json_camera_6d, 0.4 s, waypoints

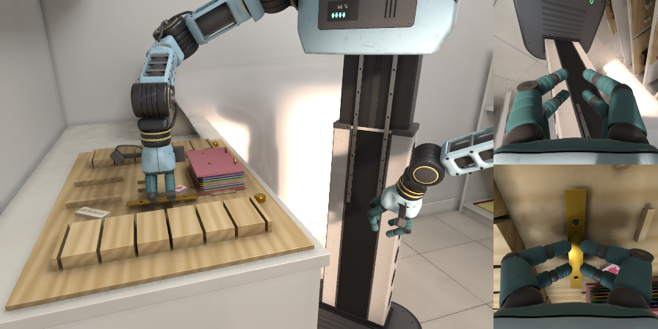R -179 83 738, 1 94 34, -22 -33 92, 10, tips 19 -13 109, 19 13 109, -19 13 109, -19 -13 108. L 344 149 863, -11 68 73, -91 -37 20, 19, tips 19 18 131, 19 -18 131, -19 -18 131, -19 18 131. Base. Camera 1140, -2 -94 -34
{"right": {"position": [-0.179, 0.083, 0.738], "rotation": [-0.975, 0.090, -0.205, -0.223, -0.332, 0.917], "gripper": 0.010, "thumb": [0.019, -0.013, 0.109], "index": [0.019, 0.013, 0.109], "middle": [-0.019, 0.013, 0.109], "ring": [-0.019, -0.013, 0.108]}, "left": {"position": [0.344, 0.149, 0.863], "rotation": [-0.404, 0.638, -0.655, -0.908, -0.367, 0.202], "gripper": 0.019, "thumb": [0.019, 0.018, 0.131], "index": [0.019, -0.018, 0.131], "middle": [-0.019, -0.018, 0.131], "ring": [-0.019, 0.018, 0.131]}, "base": [0.000, 0.000, 0.000]}

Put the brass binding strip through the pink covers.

{"right": {"position": [-0.078, 0.029, 0.704], "rotation": [-0.963, -0.076, 0.257, 0.267, -0.336, 0.903], "gripper": 0.000, "thumb": [0.019, -0.010, 0.107], "index": [0.019, 0.009, 0.107], "middle": [-0.019, 0.009, 0.107], "ring": [-0.019, -0.009, 0.107]}, "left": {"position": [0.345, 0.149, 0.863], "rotation": [-0.404, 0.638, -0.655, -0.908, -0.368, 0.202], "gripper": 0.020, "thumb": [0.019, 0.018, 0.131], "index": [0.019, -0.018, 0.130], "middle": [-0.019, -0.018, 0.130], "ring": [-0.019, 0.018, 0.130]}, "base": [0.000, 0.000, 0.000]}
